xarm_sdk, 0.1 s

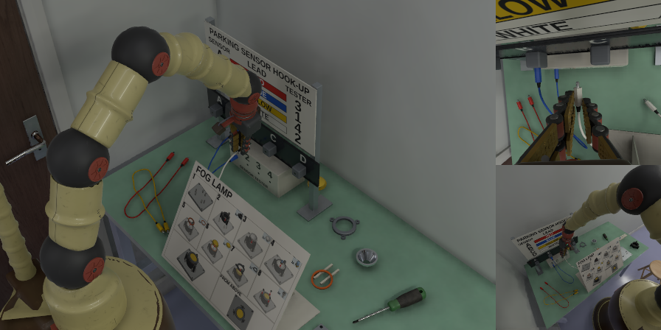R 636 215 195, 12 27 -96, 2 -96 -27, 11. Camera -228 -933 1496, 44 57 -69, 77 -64 -4
arm.set_servo_cartesian([635.7, 214.7, 195.1, -164.3, -7.0, -0.5])
arm.set_gripper_position(73)

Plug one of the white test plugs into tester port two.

arm.set_servo_cartesian([641.8, 233.8, 133.9, -162.3, -6.1, -0.5])
arm.set_gripper_position(0)
